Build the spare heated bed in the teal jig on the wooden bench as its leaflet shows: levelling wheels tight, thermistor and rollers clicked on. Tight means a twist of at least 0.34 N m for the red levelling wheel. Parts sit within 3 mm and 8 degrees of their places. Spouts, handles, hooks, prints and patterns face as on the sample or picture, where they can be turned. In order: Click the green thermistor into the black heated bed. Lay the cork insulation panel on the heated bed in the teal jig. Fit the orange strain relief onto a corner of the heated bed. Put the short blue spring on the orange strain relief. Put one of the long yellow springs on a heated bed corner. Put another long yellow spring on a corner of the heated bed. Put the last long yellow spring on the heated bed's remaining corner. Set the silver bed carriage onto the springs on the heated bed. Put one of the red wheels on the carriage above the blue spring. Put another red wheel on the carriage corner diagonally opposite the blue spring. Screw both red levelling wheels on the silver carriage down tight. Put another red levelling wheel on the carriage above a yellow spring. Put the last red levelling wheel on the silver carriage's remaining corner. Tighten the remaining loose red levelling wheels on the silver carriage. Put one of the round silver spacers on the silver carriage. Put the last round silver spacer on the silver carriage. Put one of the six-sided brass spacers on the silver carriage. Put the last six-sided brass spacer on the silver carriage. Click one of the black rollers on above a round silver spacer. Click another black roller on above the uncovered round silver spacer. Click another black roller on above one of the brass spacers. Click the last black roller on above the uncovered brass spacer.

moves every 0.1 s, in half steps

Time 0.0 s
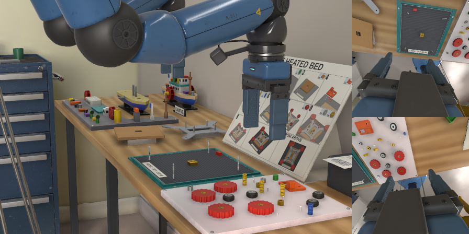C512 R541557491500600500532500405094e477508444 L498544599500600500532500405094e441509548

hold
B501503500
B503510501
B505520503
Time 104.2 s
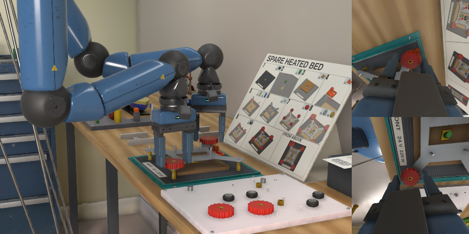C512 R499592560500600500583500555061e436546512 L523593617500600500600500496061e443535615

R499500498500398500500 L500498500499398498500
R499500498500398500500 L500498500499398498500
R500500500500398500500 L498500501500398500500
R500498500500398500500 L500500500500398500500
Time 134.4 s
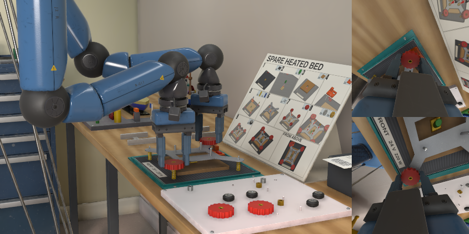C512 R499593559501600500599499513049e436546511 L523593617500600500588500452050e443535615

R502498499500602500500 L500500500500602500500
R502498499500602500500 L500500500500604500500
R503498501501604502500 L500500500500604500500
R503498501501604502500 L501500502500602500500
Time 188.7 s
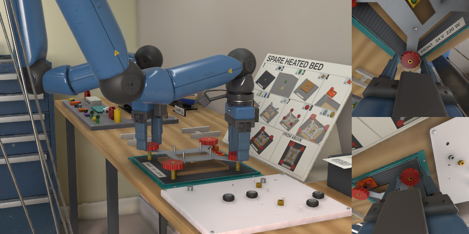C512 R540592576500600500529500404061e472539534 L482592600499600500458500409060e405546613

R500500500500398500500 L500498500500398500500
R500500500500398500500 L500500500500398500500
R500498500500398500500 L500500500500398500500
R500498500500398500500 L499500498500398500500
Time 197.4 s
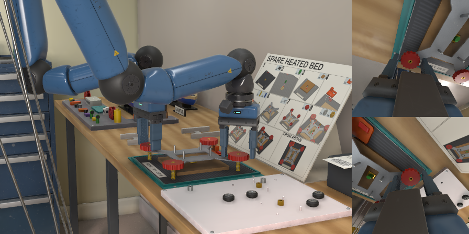C512 R540592576500600500598500481061e472539534 L482593600499600500560500420061e405546613

R500498500500398500500 L500500500500398500500
R500498500500398500500 L500500500499398498500
R500500500500398500500 L500498500499398498500
R500500500500398500500 L499498498500398500500
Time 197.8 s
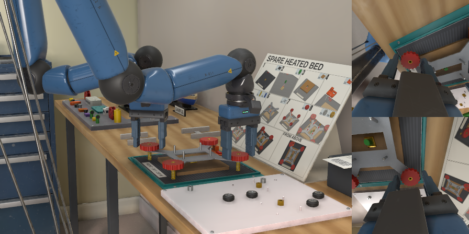C512 R540592576500600500583500556061e472539534 L482593600500600500599500487061e404546613

R500500500500398500500 L499500498500398500500
R499498498500398500500 L500500500500398500500
R499498498500398500500 L500500500500398500500
R498500501500398500500 L500500500500398500500
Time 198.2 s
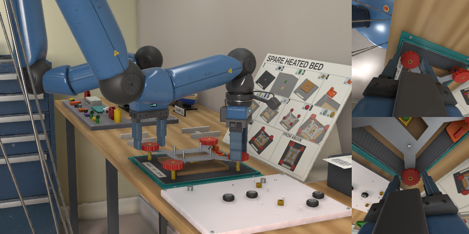C512 R540592576500600500519500598061e472539534 L482593600500600500579500561061e404546613

R498500501500398500500 L500500500500398500500
R500500500500406500500 L500498500500406500500
R500500500502442499500 L500498500500440500500
R500498500502480499500
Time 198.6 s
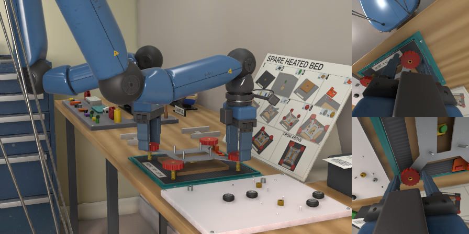C512 R540592576500600501464499593061e472539534 L482593600500600500535501594061e405546613

hold
R500500500500500500460 L500500500500500500460
R500500500500500500460 L500500500500500500460
R500498500500500500460 L500500500499500498460
hold
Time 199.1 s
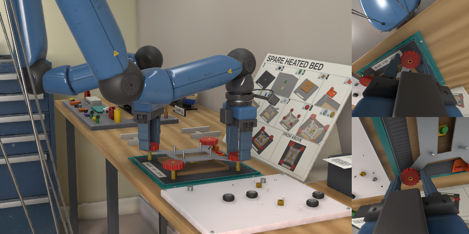C512 R540592576500600501464499593050e471539534 L482593600500600499535501594050e404546613

R500500500500502500460 L498500501500500500460
R500500500500500500490 L498500501500500500490
R500500500500500500490 L498500501500500500490
R500500500500500500490 L498500501501500502490
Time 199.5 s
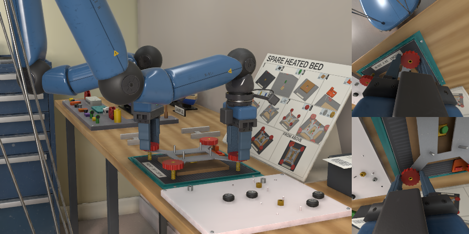C512 R540592576500600501464499593049e472539534 L482593600501600499535501594049e404546613

hold
hold
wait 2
R500500500500544500500 L498500501500544500500
R500500500500588500500 L498500501500588500500
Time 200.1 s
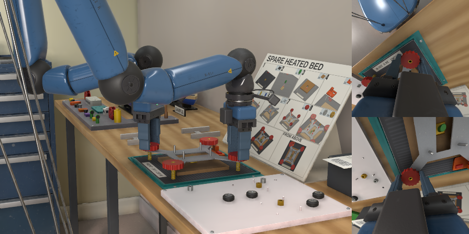C512 R540592576500600501477499597049e472539534 L482593600500600499547500588049e404546613

R500500500500602500500 L498500501500602500500
R500500500500602500500 L498500501500604500500
R500500500500602500500 L498500501502604499500
R500500500500602500500 L498500501502604499500
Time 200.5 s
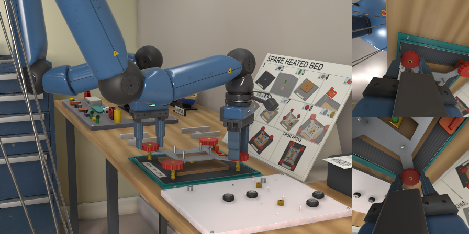C512 R540592576500600500552499585049e471539534 L482593600500600499595500530049e404546613

R500500500498602501500 L500500500500604500500
R500500500498604501500 L500500500500604500500
R500500500500604500500 L500498500500604500500
R500500500500602500500 L500498500500602500500
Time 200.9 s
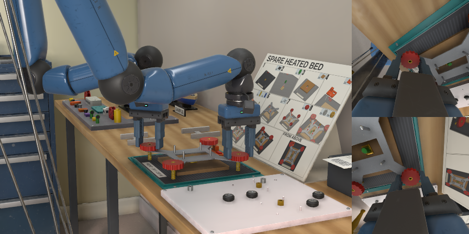C512 R540592576501600500597499523049e471539534 L482593600500600500588500453049e404546613

R499500498500602500500 L500498500500602500500
R499500498500602500500 L500498500500602500500
R498500501500602500500 L500498500500602500500
R498500501500602500500 L500498500500602500500
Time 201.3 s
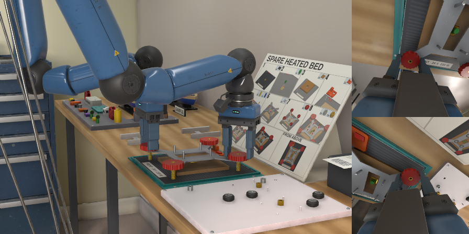C512 R540592576500600499585499447049e472539534 L482593600500600500529500404049e404546613

R498500501500604500500 L500498500500604500500
R498500501500604500500 L500498500500602500500
R498500501500602500500 L500498500500602500500
R498500501500602500500 L500498500500604500500
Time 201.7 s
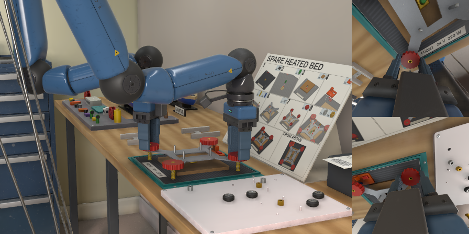C512 R540592576500600499522499403049e472539534 L482593600500600500452500412049e404546613

R498500501500602500500 L500498500500602500500
R498500501500602500500 L500498500500602500500
R498500501502602499500 L499498498500602500500
R498500501502602499500 L499498498500602500500
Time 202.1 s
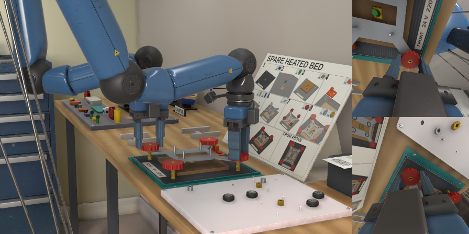C512 R540592576500600500447499415049e472539534 L482593600500600500404500471049e404546613

R498500501502602499500 L500498500500602500500
R498500501502604499500 L500498500500602500500
R498500501500604500500 L500498500500602500500
R500502500500602500500 L500498500500604500500
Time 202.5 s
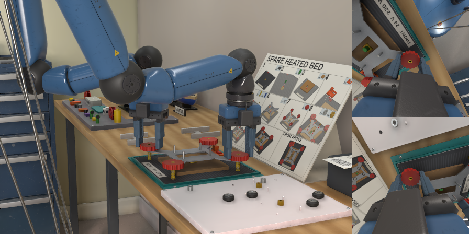C512 R540592576499600500402499478049e472539534 L482593600500600500412500548049e404546613

R500502500500602500500 L500498500500602500500
R500502500500602500500 L500498500500602500500
R500502500500602500500 L499498498500602500500
R500502500500596500512 L500498500500596500512
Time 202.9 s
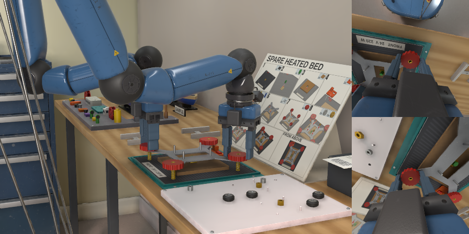C512 R540592576500600500416499554049e472539534 L482593600500600500472500596049e404546613

R500502500500560500500 L500498500500560500500
hold
hold
hold
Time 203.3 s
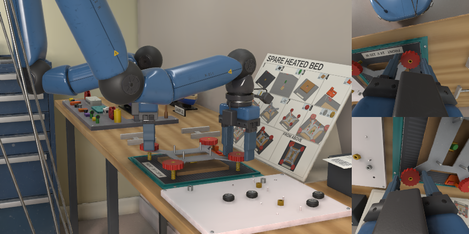C512 R540593576500600501433499574061e472539534 L482593600500600499498501600061e404546613

hold
R500498500
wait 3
R500500500500456500500 L500500500500458500500
R500500500500414500500 L500500500500414500500
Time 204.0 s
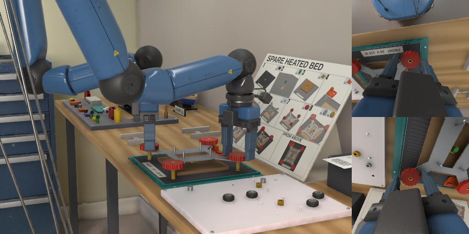C512 R540593576500600500423499564061e472539534 L482593600500600500484501599061e404546613

R500498500500400500500 L500500500500398500500
R500498500500398500500 L500500500500398500500
R500500500500398500500 L498498501500398500500
R497500499500398500500 L498498501500398500500
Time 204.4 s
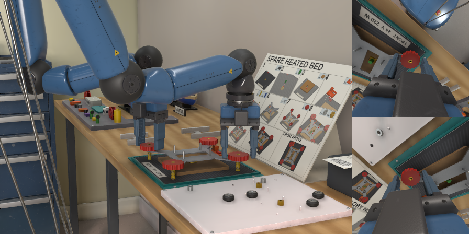C512 R540593576499600500400499491061e472539534 L482593600500600500419500559061e404546613

R498500501502398499500 L500500500500398500500
R500500500500398500500 L500500500500398500500
R499500498500398500500 L499500498500398500500
R500498500500398500500 L500500500500398500500
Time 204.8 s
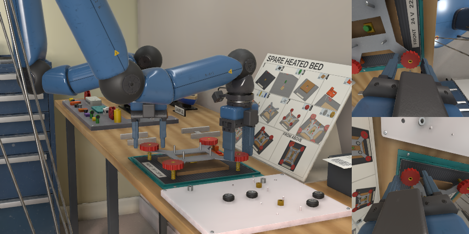C512 R539593576500600500436500423061e472539534 L482593600500600500401500484061e404546613

R500498500500398500500 L500500500500398500500
R500500500500398500500 L500498500500398500500
R500500500500398500500 L500498500500398500500
R500500500500398500500 L500500500500398500500
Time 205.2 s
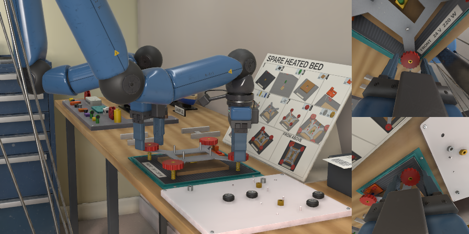C512 R540593576500600500509500400061e472539534 L482592600500600500441500419061e404546613

R500500500500398500500 L500500500500398500500
R500500500500398500500 L500500500500398500500
R500498500500398500500 L500500500500398500500
R500498500500398500500 L500500500500398500500
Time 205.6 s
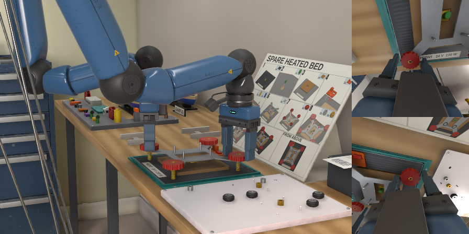C512 R540593576500600500577500436061e472539534 L482593600500600500516500401061e405546613

R500500500500398500500 L500498500500398500500
R500500500500398500500 L497498499500398500500
R500500500500398500500 L497500499499398498500
R500498500500398500500 L500500500499398498500
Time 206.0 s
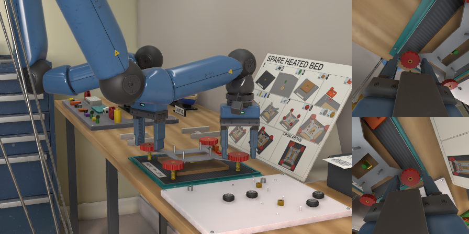C512 R540593576500600500600500509061e472539534 L482593600500600500581500441061e404546613

R497498499500398500500 L500500500500398500500
R500500500500398500500 L500500500500398500500
R500500500500398500500 L500500500500398500500
R500500500500398500500 L500498500500398500500
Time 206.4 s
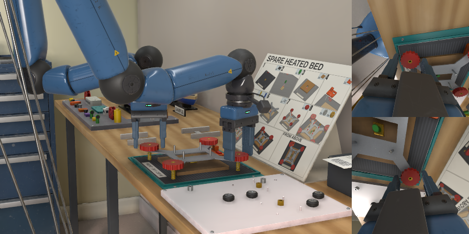C512 R540593576500600500564500577061e472539534 L482593600500600500599500516061e404546613

R500500500500398500500 L500498500500398500500
R500500500502398499500 L500500500499398498500
R500498500502398499500 L500500500499398498500
R497498499500404500500 L500500500500404500500
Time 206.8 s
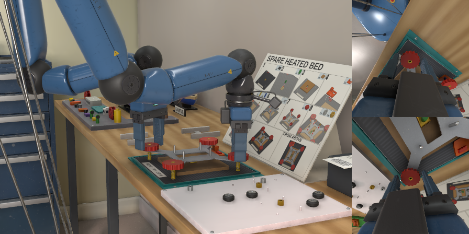C512 R540593576500600500491500600061e472539534 L482593600500600499558500581061e404546613

R498500501500440500500 L500500500500442500500
R500500500 L499498498500480500500
R500500500500498500500
R500500500500500500460 L500500500500500500460
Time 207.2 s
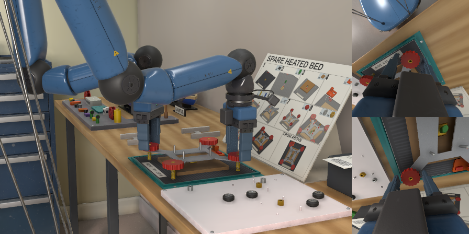C512 R540593576500600500465500594061e472539534 L482592600500600500535500594061e404546613

R500500500500500500460 L500500500500502500460
R500498500500500500460 L500500500500502500460
hold
R500500500500500500460
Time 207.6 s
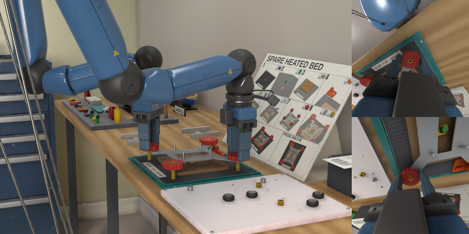C512 R540593576500600500464500593049e472539534 L482593600500600500535500594049e404546613

R500500500500500500490 L500498500500500500460
R500500500500500500490 L500498500500500500490
R500500500500500500490 L500498500500500500490
L500498500500500500490
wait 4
R500500500500544500500 L500498500500542500500
R500500500500588500500 L500500500500586500500
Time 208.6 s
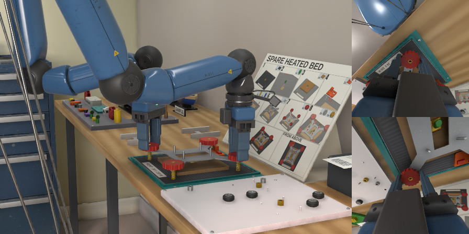C512 R540593576500600500487500599049e472539534 L482593600500600500556500583049e404546613

R500500500500602500500 L500500500500602500500
R500500500500602500500 L498500501500602500500
R499500498500602500500 L498500501500602500500
R499500498500602500500 L498500501500602500500
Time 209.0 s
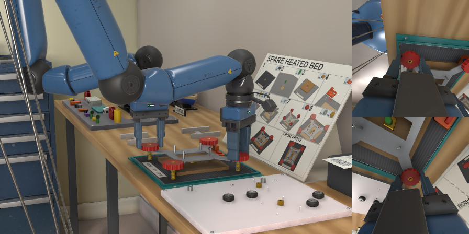C512 R540593576500600500561500579049e471539534 L482593600500600499598500520049e404546613

R500500500500602500500 L500500500500602500500
R500500500500602500500 L500500500502602499500
R500500500500604500500 L500500500502602499500
R500500500500604500500 L500500500500602500500
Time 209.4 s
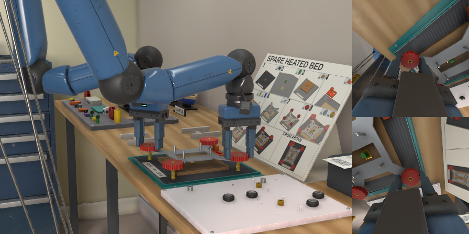C512 R540593576500600500599500512049e472539534 L482593600500600500583500445049e404546613

R498500501500602500500 L500500500500602500500
R498500501500602500500 L500500500501602502500
R498500501500602500500 L500500500501604502500
R498500501500602500500 L500500500500604500500
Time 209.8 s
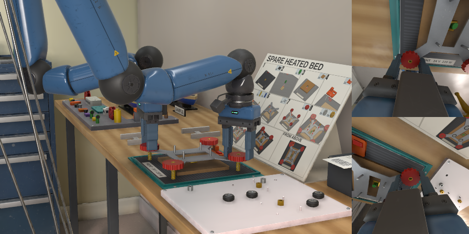C512 R540593576500600500579500439049e472539534 L482593600499600500519500402049e405546613

R498500501500602500500 L500500500500602500500
R498500501500602500500 L500500500500602500500
R498500501500602500500 L500500500500602500500
R498500501500602500500 L500500500500602500500
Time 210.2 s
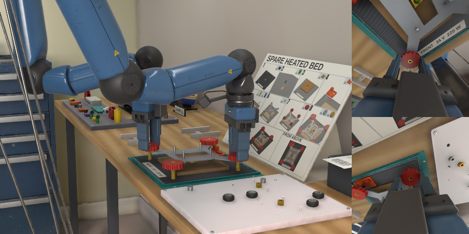C512 R540593576500600500513500401049e472539534 L482593600500600500444500417049e404546613

R498500501500604500500 L500500500500602500500
R498500501500604500500 L500500500500602500500
R498500501500602500500 L499500498500602500500
R498500501500602500500 L499500498500602500500
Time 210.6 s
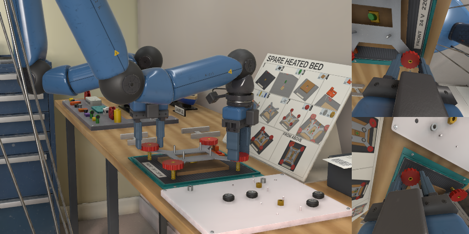C512 R540593576500600500438500421049e472539534 L482593600500600500402500480049e404546613

R498500501500602500500 L500500500500602500500
R500500500500602500500 L500500500500602500500
R500500500502602499500 L500500500500602500500
R500500500502602499500 L500500500500602500500
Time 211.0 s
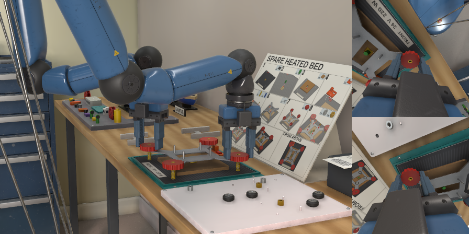C512 R540593576500600500401500488049e472539534 L482593600500600500417500555049e404546613

R500500500500604500500 L500500500500604500500
R500500500500602500500 L500500500500602500500
R500500500500602500500 L500500500500602500500
R500500500500596500512 L500500500500596500512
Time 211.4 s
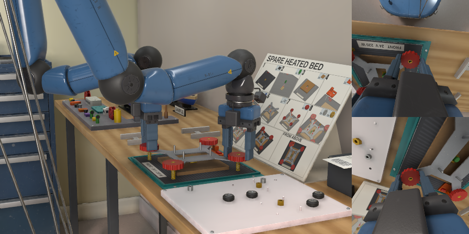C512 R540593576500600500421500561049e472539534 L482593600501600500480500598049e404546613

R500500500500558500500 L500500500500558500500
R500500500500520500500 L500500500500520500500
hold
hold
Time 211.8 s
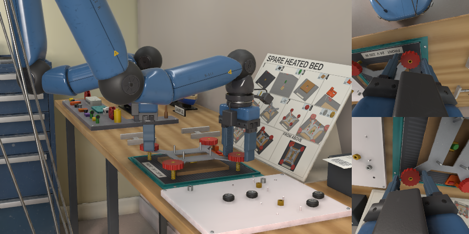C512 R540593576500600500433500574061e472539534 L482593600500600500497500600061e404546613

hold
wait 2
R500500500500456500500 L500500500500456500500
R500500500500412500500 L500500500500412500500
R500500500500400500500 L500500500500398500500
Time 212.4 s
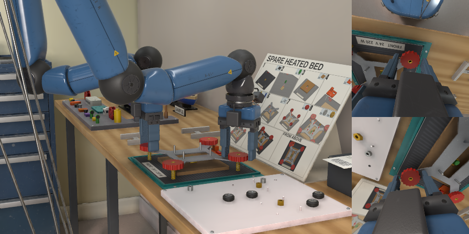C512 R540593576500600500408500539061e472539534 L482593600500600500456500590061e404546613

R498498501500398500500 L500498500500398500500
R498498501500398500500 L500498500500398500500
R499500498500398500500 L500500500500398500500
R499500498500398500500 L500500500500398500500
